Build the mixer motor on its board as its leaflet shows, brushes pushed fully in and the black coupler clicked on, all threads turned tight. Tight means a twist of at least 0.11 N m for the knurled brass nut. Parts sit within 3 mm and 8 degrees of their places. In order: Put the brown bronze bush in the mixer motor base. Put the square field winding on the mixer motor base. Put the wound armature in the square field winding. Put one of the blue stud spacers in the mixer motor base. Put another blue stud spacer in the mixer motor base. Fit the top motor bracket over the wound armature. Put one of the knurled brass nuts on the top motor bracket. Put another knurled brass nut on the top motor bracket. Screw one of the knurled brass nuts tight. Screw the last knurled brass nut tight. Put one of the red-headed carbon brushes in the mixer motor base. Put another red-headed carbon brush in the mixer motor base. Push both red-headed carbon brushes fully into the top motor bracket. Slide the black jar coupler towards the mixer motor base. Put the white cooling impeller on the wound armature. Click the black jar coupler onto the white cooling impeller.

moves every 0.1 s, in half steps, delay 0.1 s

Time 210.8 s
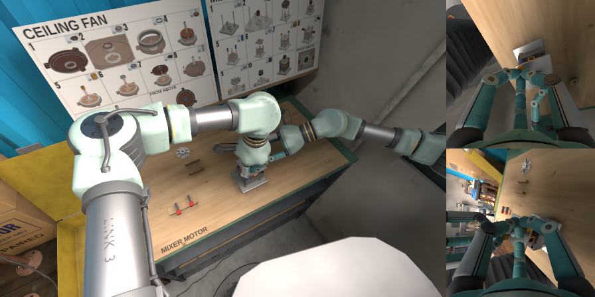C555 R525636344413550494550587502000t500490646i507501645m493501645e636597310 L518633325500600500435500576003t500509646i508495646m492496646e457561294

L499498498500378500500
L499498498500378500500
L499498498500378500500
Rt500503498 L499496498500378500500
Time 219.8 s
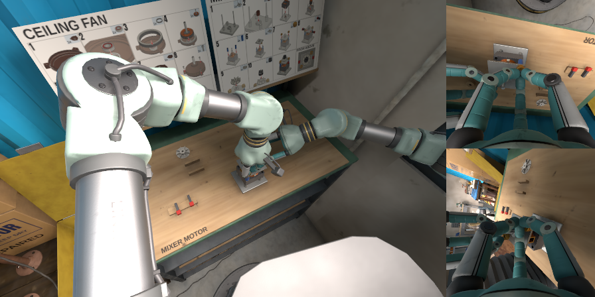C555 R525635344413550494550587502000t500490646i507501646m493502646e636596309 L519633325500600500468500405003t500510647i508495646m492495647e465540295

L499498498500376500500
L497498499500374500500e515486501
L499498496500374500500e503500501
L497500497500392500500
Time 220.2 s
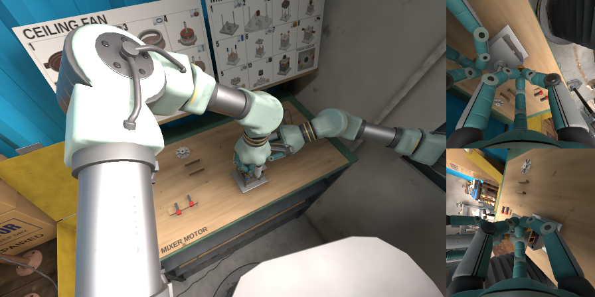C555 R526635344413550494549587502000t500490646i507501646m494502646e636596309 L519633325500600499547499412003t500510647i508495646m492495647e470534295

Rt500504498 L499510496500434500500e503508503
L499516498e504516505
L499518496e500522506
L499514496500516500500e496526506
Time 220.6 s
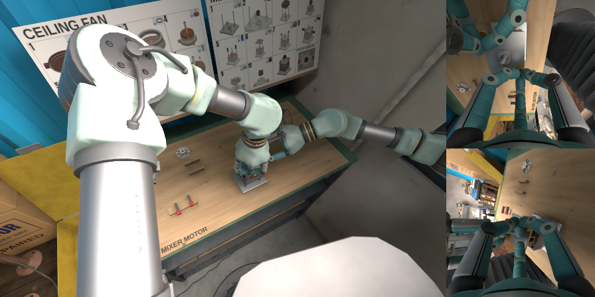C555 R526635344413550494550587502000t500490646i507501646m494502646e636596309 L519635325500600499583499445003t500510647i508495646m492495647e470534295

L499514496500558500500e485536506
L499514496500598500500i501499502
L498514494500620500500
L498514494498626501500
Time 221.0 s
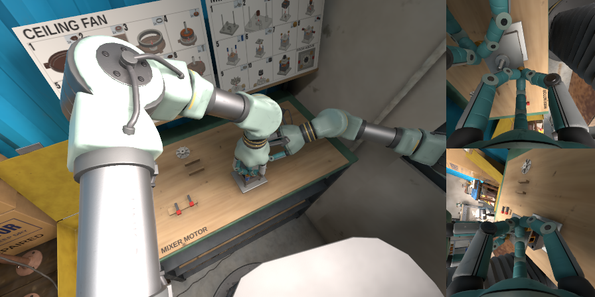C555 R526635344413550494550587502000t500490646i507501646m494502646e636596309 L519635325500600500563500422003t500510646i507496645m491496647e468538295

L498514494498626501500i502499502m502499499
L498514494498626501500i503499503
L496514495498626501500m503499499
L496514495498626501500
